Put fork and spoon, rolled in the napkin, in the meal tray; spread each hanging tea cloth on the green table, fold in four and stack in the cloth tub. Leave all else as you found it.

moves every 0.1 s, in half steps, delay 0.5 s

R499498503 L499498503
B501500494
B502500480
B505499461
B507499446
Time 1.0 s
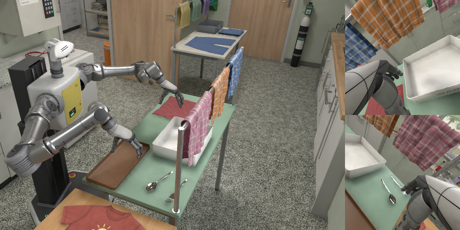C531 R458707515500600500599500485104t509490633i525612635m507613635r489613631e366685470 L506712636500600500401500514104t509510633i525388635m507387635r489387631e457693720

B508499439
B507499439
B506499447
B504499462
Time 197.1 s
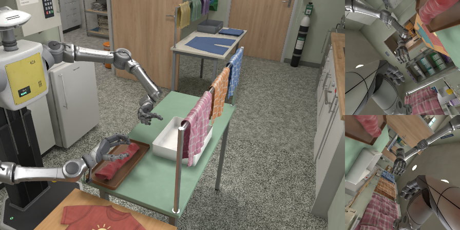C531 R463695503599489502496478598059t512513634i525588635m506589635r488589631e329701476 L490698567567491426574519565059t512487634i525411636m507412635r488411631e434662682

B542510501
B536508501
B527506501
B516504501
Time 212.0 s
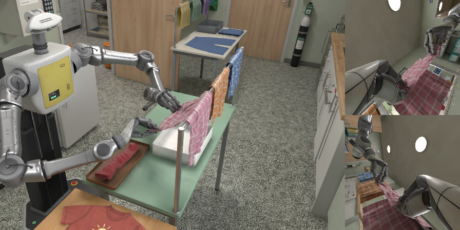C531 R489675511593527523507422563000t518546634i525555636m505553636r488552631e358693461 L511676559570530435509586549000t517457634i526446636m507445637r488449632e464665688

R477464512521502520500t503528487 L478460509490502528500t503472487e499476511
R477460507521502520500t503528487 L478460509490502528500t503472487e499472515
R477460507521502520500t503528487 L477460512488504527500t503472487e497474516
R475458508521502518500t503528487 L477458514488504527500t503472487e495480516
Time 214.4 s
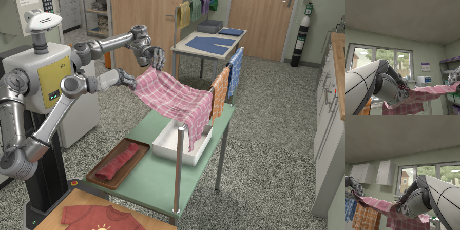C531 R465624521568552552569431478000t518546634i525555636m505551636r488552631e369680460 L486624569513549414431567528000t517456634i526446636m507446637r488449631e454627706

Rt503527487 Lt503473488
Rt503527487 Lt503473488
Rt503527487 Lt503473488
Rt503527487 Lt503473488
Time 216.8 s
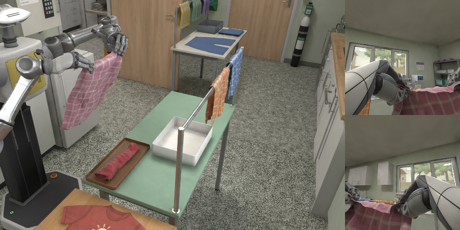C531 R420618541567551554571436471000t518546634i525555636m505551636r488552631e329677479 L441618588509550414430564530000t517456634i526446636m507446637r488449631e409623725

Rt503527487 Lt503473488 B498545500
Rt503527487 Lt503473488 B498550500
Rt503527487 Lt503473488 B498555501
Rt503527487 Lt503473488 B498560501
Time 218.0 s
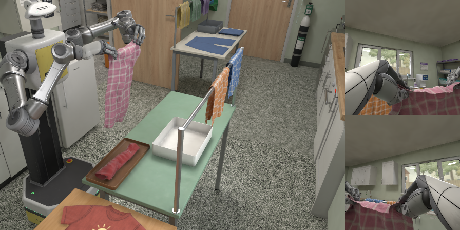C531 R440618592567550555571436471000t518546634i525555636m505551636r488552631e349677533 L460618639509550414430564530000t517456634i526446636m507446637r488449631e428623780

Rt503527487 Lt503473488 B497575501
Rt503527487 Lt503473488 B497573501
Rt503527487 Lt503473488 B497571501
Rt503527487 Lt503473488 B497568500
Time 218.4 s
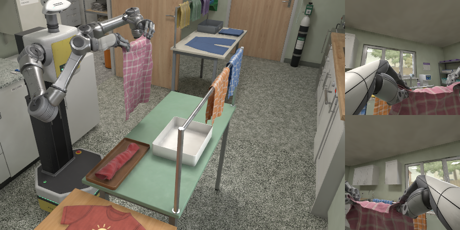C531 R451619621567551555572436472000t518546634i525555636m505551636r488552631e360677562 L472618669509550414429564530000t517456634i526446636m507446637r488449631e439623810

Rt503527487 Lt503473488 B497564500
Rt503527487 Lt503473488 B497559501
Rt503527487 Lt503473488 B498555501
Rt503527487 Lt503473488 B498550500
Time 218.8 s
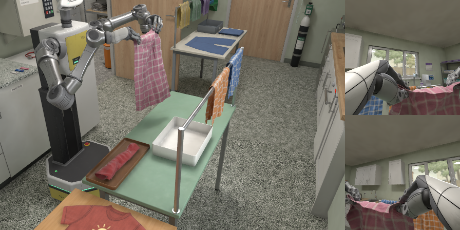C531 R462618651567551555572436472000t518546634i525555636m505551636r488552631e371677591 L482618698509550414429564530000t517456634i526446636m507446637r488449631e449623838

Rt503527487 Lt503473488 B498544500
Rt503527487 Lt503473488 B498538501
Rt503527487 Lt503473488 B499531501
Rt503527487 Lt503473488 B499524500
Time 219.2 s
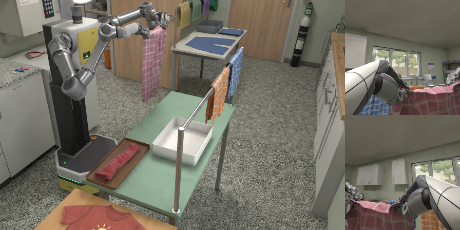C531 R471618676566551555572436472000t518546634i525555636m505551636r488552631e380677614 L491618723509550414429564530000t517456634i526446636m507446637r488449631e457623862

Rt503527487 Lt503473488 B499517500
Rt503527487 Lt503473488 B500510500
Rt503527487 Lt503473488
Rt503527487 Lt503473488
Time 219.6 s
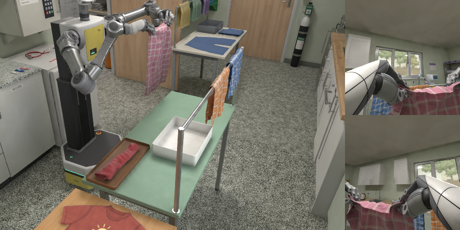C531 R477618692566551555572436472000t518546634i525555636m505551636r488552631e386677630 L497618740510550414429564530000t517456634i526446636m507446637r488449631e463623877

Rt503527487 Lt503473488
Rt503527487 Lt503473488
Rt503527487 Lt503473488
Rt503527487 Lt503473488
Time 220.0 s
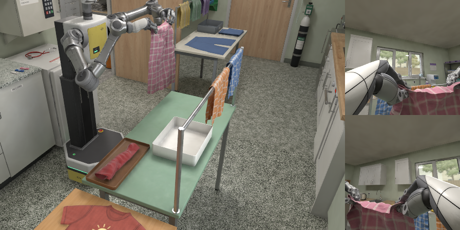C531 R479618698566551555572436472000t518546634i525555636m505551636r488552631e387677634 L499618746509550414429564530000t517456634i526446636m507446637r488449631e465623882

Rt503527487 Lt503473488
Rt503527487 Lt503473488
Rt503527487 Lt503473488
Rt503527487 Lt503473488
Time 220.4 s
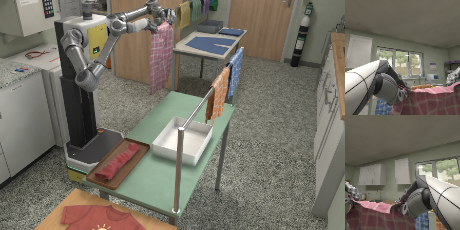C531 R479618697566550555572436472000t518546634i525555636m505551636r488552631e387677634 L499618745510550414429564530000t517456634i526446636m507446637r488449631e465623882

Rt503527487 Lt503473488
Rt503527487 Lt503473488
Rt503527487 Lt503473488
Rt503527487 Lt503473488
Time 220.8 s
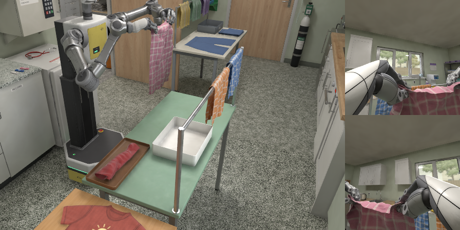C531 R479618697566551555572436472000t518546634i525555636m505551636r488552631e387677634 L499618745510550414429564530000t517456634i526446636m507446637r488449631e465623882

Rt503527487 Lt503473488
Rt503527487 Lt503473488
Rt503527487 Lt503473488
Rt503527487 Lt503473488
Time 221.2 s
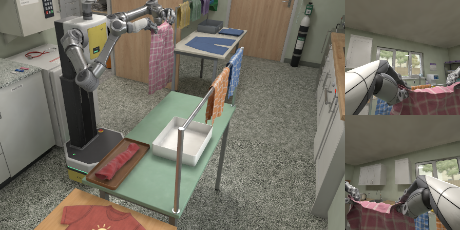C531 R479618698566551555572436472000t518546634i525555636m505551636r488552631e387677634 L499618745510550414429564530000t517456634i526446636m507446637r488449631e465623882

Rt503527487 Lt503473488
Rt503527487 Lt503473488
Rt503527487 Lt503473488
Rt503527487 Lt503473488
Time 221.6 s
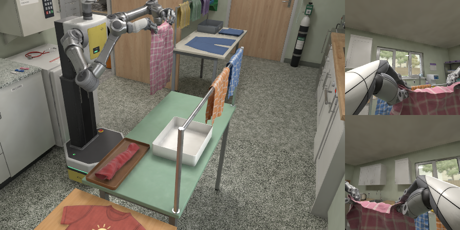C531 R479618697566551555572436472000t518546634i525555636m505551636r488552631e387677634 L499618745510550414429564530000t517456634i526446636m507446637r488449631e465623882

Rt503527487 Lt503473488
Rt503527487 Lt503473488
Rt503527487 Lt503473488
Rt503527487 Lt503473488
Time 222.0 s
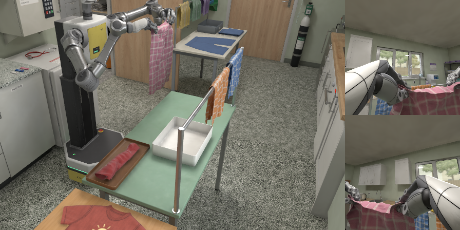C531 R479618697566551555572436472000t518546634i525555636m505551636r488552631e387677634 L499618745510550414429564530000t517456634i526446636m507446637r488449631e465623882

Rt503527487 Lt503473488
Rt503527487 Lt503473488
Rt503527487 Lt503473488
Rt503527487 Lt503473488
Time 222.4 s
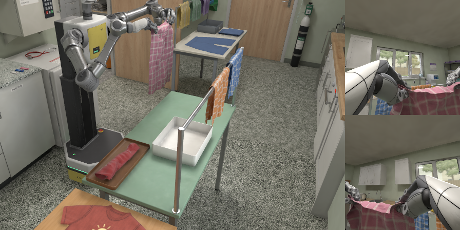C531 R479618697566551555572436472000t518546634i525555636m505551636r488552631e387677634 L499618745510550414429564530000t517456634i526446636m507446637r488449631e465623882

Rt503527487 Lt503473488
Rt503527487 Lt503473488
Rt503527487 Lt503473488
Rt503527487 Lt503473488
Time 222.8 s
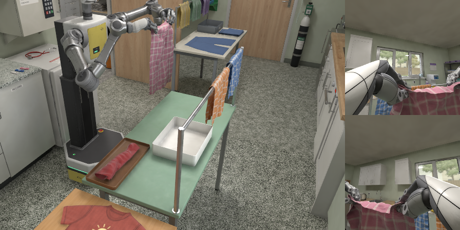C531 R479618697566551555572436472000t518546634i525555636m505551636r488552631e387677634 L499618745510550414429564530000t517456634i526446636m507446637r488449631e465623882

Rt503527487 Lt503473488
Rt503527487 Lt503473488
Rt503527487 Lt503473488
R496500499501500502500t503527487 L496500499501500502500t503473488
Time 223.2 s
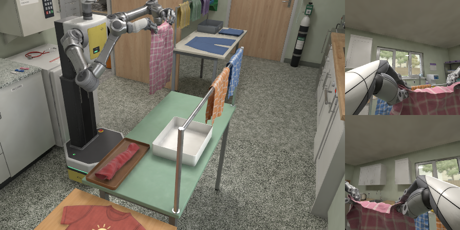C531 R479618697566551555572436472000t518546634i525555636m505551636r488552631e387677634 L499618745510550414429564530000t517456634i526446636m507446637r488449631e465623882

R492502501501500504500t503527487 L492502501501500504500t503473488
R487504500503502510500t503527487 L487506500504500507500t503473488
R482510497504502513500t503527487 L482510497508498512500t503473488
R478516497506502519500t503527487 L480514496510498518500t503473488
R475524495506504523500t503527487 L477522495513498521500t503473488
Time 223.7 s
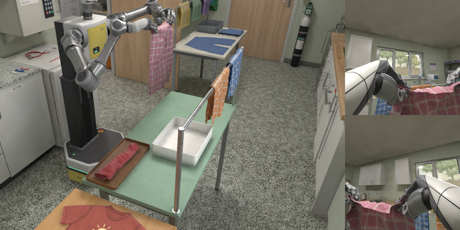C531 R479619697566551555572436472000t518546634i525555636m505551636r488552631e387677634 L499618745509550414429564530000t517456634i526446636m507446637r488449631e465623882

R475528495506504525500t503527487 L475530495514498523500t503473488
R478534497507504527500t503527487 L478534497514498523500t503473488
R480536496509504527500t503527487 L480538496514498525500t503473488
R482540497507504527500t503527487 L482540497514498525500t503473488
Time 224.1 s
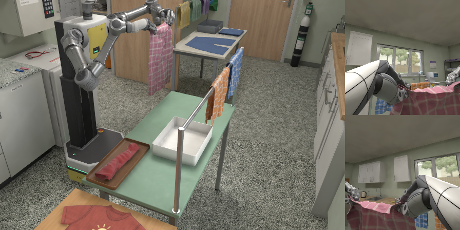C531 R477621697563554556576442470000t518546634i525555636m505551636r488552631e385675632 L497621745506554416425558532000t517456634i526446636m507446637r488449631e464618882

R484542497507504527500t503527487 L484544497514498523500t503473488
R487544500507504527500t503527487 L489544497514498523500t503473487e503478484
R491548499506504525500t503527487 L491548499514498523500t503473487
R496552499506502523500t503527487 L496550499513498521500t503473488
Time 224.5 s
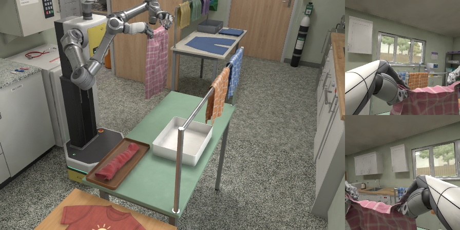C531 R472628696554562557584459465000t518546634i525555636m505551636r488552631e382672630 L493627744498562421416542535000t517456634i526446636m507446637r488449631e463613880

R497556499506502519500t503527487 L496556499512498517500t503473488
R498562501t503527487 L497562499t503473488
R498568501t503527487 L498568501t503473488
R496570501498500501500t503527487 L498570501t503474487
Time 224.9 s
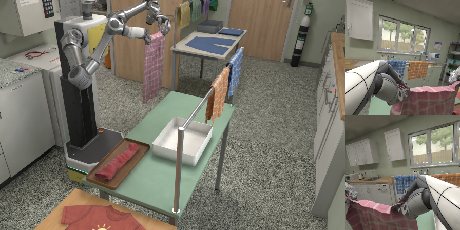C531 R469637696544568559589477461000t518546634i525556636m505551635r488552631e379671628 L490637743487567427410523537000t518456634i526446636m507446637r488449631e463609878

R497568503499502503500t503527487 L498570501501498502500t503474487
R499568503500504506500t503527487 L498568501504496505500t503474487e519538487
R504566499502508512500t503527487 L502566499507492508500t503473488e519524481
R509564495502512518500t503527487 L507564496511488513500t503473488
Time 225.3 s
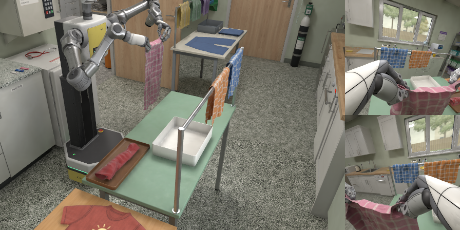C531 R469650696537570561590488459000t518546634i525556636m505551635r488552631e376677629 L489650743481570431408512537000t518455634i526446636m507446637r488449631e466614876

R515560493503514522500t503527487 L514560491514486517500t503473488
R521558493503516522500t503527487 L522560489514484518500t503473488
R528556489503516522500t503527487 L527556487516484516500t503474488
R534556487501516523500t503527487 L531556486516484516500t503474488
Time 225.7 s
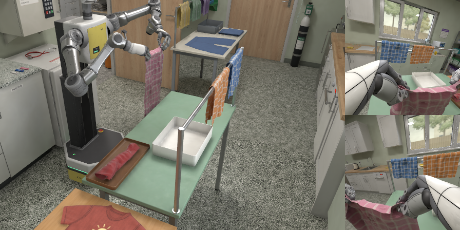C531 R469664696536571560590490457000t518546634i525556636m505551635r488552631e372686631 L489664743481571432407509536000t518456634i526446636m507446637r488449631e470622874

R536552486501514523500t503527487 L533550485514486517500t503474488e523498448
R532544488502514518500t503527487 L534544487513486515500t503474488e520496451
R526534489502512514500t503527487 L528534489510488511500t503474488e516496459
R518522492501508510500t503527487 L518522492507492508500t503474488
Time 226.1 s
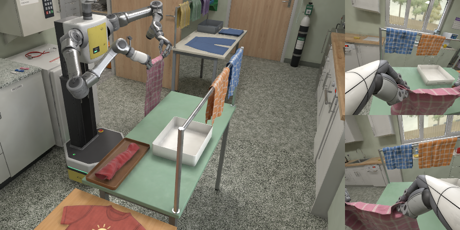C531 R473677694531575559585505448000t518546634i525556636m505550635r488552631e375689634 L493677741479574437404495526000t518455634i526446636m507446637r488449631e475624867

R511510494500504506500t503527487 L511510494506496504500t503474488
R504504499t503527487 L504504499t503474488
Rt503527487 Lt503474488
Rt503527487 Lt503474488
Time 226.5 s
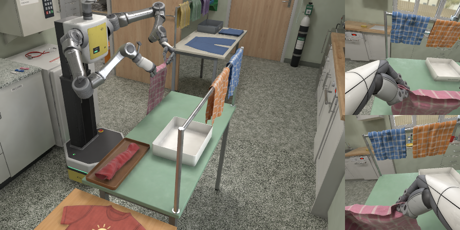C531 R480688691526578557578518440000t518546634i525556636m505550635r488552631e381689637 L500688738476578442403482516000t518455634i526446636m507446637r488449631e479624858

Rt503527487 Lt503474488
Rt503527487 Lt503474488
Rt503527487 Lt503474488
Rt503527487 Lt503474488
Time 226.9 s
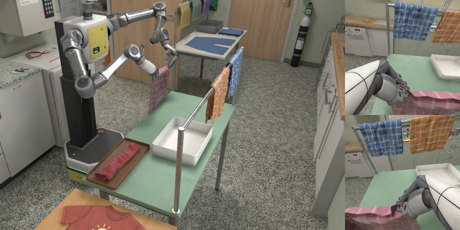C531 R482691690524579557576521439000t518546634i525556636m505550635r488552631e383689637 L503691737475579444403478513000t518455634i526446636m507446637r488449631e480623855

Rt503527487 Lt503474488
Rt503527487 Lt503474488
Rt503527487 Lt503474488
Rt503527487 Lt503474488
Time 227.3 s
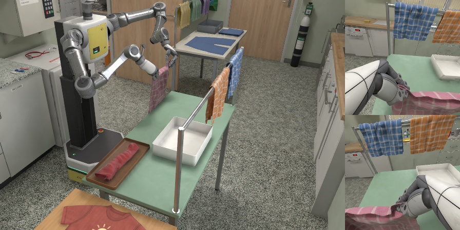C531 R482691690524579557576521439000t518546634i525556636m505550635r488552631e383689637 L503691737475579444403479513000t518455634i526446636m507446637r488449631e480623855

Rt503527487 Lt503474488
Rt503527487 Lt503474488
Rt503527487 Lt503474488
Rt503527487 Lt503474488
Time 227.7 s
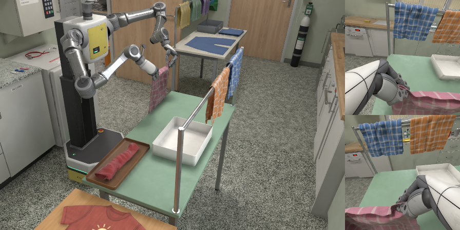C531 R482691690524579557576521439000t518546634i525556636m505550635r488552631e383689637 L503691737475579444403479513000t518455634i526446636m507446637r488449631e480623855

Rt503527487 Lt503474488
Rt503527487 Lt503474488
Rt503527487 Lt503474488
Rt503527487 Lt503474488
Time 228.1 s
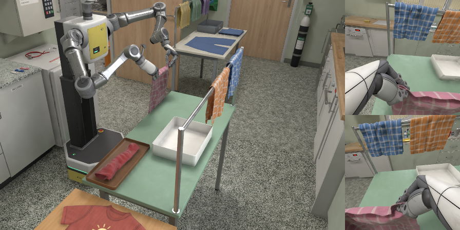C531 R482691690524579557576521439000t518546634i525556636m505550635r488552631e383689637 L503691737475579444403479513000t518455634i526446636m507446637r488449631e480623855

Rt503527487 Lt503474488
Rt503527487 Lt503474488
Rt503527487 Lt503474488
Rt503527487 Lt503474488 B505500500
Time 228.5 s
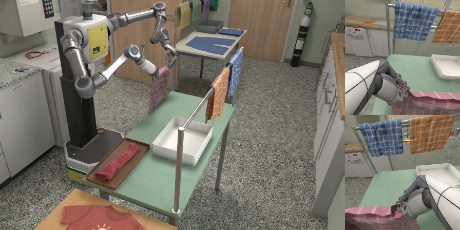C531 R482691690524579557576521439000t518546634i525556636m505550635r488552631e383689637 L503691737475579444403479513000t518455634i526446636m507446637r488449631e480623855

Rt503527487 Lt503474488 B513500500
Rt503527487 Lt503474488 B522499499
Rt503527487 Lt503474488 B531499499
R503502497t503527487 Lt503474488 B539499499
Rt503527487 Lt503474488 B545499499
